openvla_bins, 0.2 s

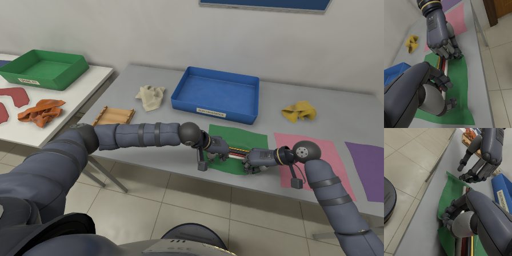R 244 176 645, -3 61 79, -94 -28 18, 0, tips 16 48 121, 21 57 125, 4 54 124, -12 52 122, -28 54 109. L 103 129 634, 3 61 80, -98 18 -10, 21, tips 15 -29 124, 21 -65 125, 4 -64 125, -13 -65 121, -28 -67 109. Base. Head 10 52. Camera 648, 0 -61 -79

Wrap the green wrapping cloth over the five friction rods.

128 125 127 128 128 128 0 128 128 128 128 128 128 128 128 128 128 128 128 128 128 128 124 123 126 128 114 110 75 128 129 128 128 126 128 128 126 128 128 126 128 128 127 128 128 128 128 128 128
